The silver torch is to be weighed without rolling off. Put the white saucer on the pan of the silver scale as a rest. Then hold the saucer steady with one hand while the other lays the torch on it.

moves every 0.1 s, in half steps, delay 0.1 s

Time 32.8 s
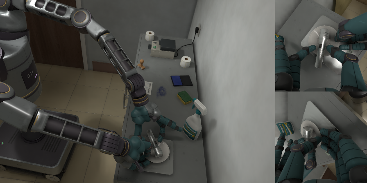C546 R536779400549582529430557458000t500486731i537508734m500513734r463510733e392662388 L550775422535583455413510452044t500537732i537344714m500465735r463336707e446664537

Li500496496
Li500495496
Li500494495
hold
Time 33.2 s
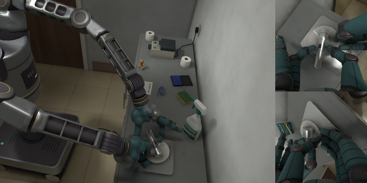C546 R536779400549582529430557458000t500486731i537508734m500513734r463510733e392662388 L549775421535583455413510452044t500537732i537347716m500465735r463336707e446664536

Rt500501500m500498499 L496490504i500494494
R497494503t500499500m500501500 L496480504i500494494
Ri500501500r500501500 L497466503
R497492503t500498500i500502500m500502500r500502500 L497454503i500496497
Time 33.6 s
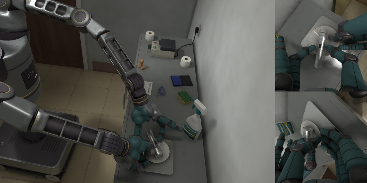C546 R536779400549582530430557458000t500486731i537508734m500514734r463510733e392661388 L549773421535582455413510452044t500537732i537345715m500465735r463336707e446663537

R498490504t500497500i500503500m500502500r500503500 L495446507
R500488503t500496500i500504500m500504500r500504500 L491446514500500500500i500495496
R500484503t500491500i500512500m500509500r500510500 L484448525i500494494
R497480503t500486500i500517501m500514500r500515501 L478448538497500500500i500494494
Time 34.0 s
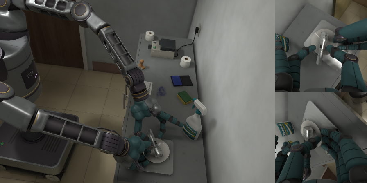C546 R536778400549582530430557458005t500483731i537511734m500516734r463513733e392661388 L549764422535582456413511451044t500537732i537342712m500466735r463336707e447655540

R490474498t500486500i500516501r500515501 L472450549497502500500i500494494
R481466493t500490501 L468454555497502500500i500496496
R468454483i500505500 L466460555496502501500e504448555
R455442476 L464464556
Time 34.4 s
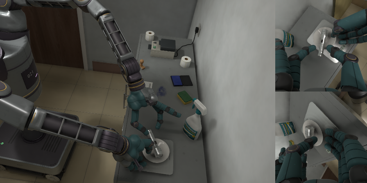C546 R535774399549582529430557458032t500469731i537529734m500529734r463529734e390657387 L544755431537581454414512451044t500537732i537342712m500466735r463336707e449638553

R441436467t500499500i500501500 L467468553499504501500i500492493
R431438462 L472472546
R434448462 L479480537
R442458468 L486486523500500503500i500494495
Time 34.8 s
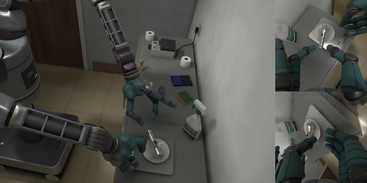C546 R523762393550582528430557458035t500467732i537530734m500530734r463530734e378645379 L538749442537579452413511452044t500537732i537341711m500466735r463336707e447625563

R458470476 L491492514
R468478483 Li500498498
R482486492 L497496503
R490492498
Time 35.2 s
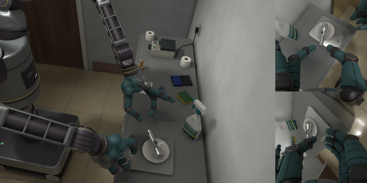C546 R514756387550582529430557458035t500467732i537530734m500530734r463530734e368640375 L536747445537579452413511451044t500537732i537336707m500466735r463336707e447622567

hold
hold
hold
R499494501
hold
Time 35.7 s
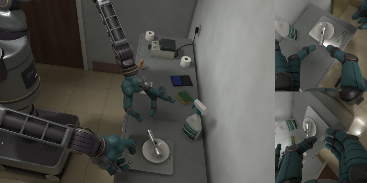C546 R513756386549582529430557458035t500467732i537530734m500530734r463530734e367640375 L536747445536580452413510452044t500537732i537336707m500466735r463336707e447622567

hold
L499496501
hold
hold
hold
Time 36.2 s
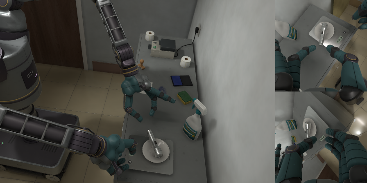C546 R513755386549582529430557458035t500467732i537530734m500530734r463530734e367640375 L536747445536580452413510452044t500537732i537336707m500466735r463336707e447623567

hold
hold
hold
hold
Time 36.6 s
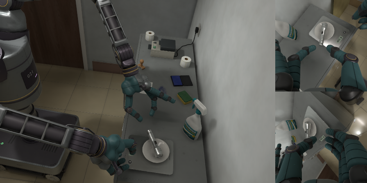C546 R513755386549582529430557458035t500467732i537530734m500530734r463530734e367640375 L536747445536580452413510452044t500537732i537336707m500466735r463336707e447623567

hold
hold
hold
hold
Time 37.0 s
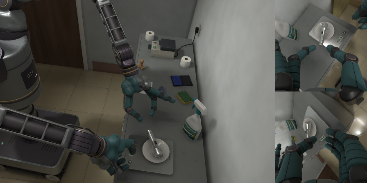C546 R513755386549582529430557458035t500467732i537530734m500530734r463530734e368640375 L536747445536580452413510452044t500537732i537336707m500466735r463336707e447623567

done
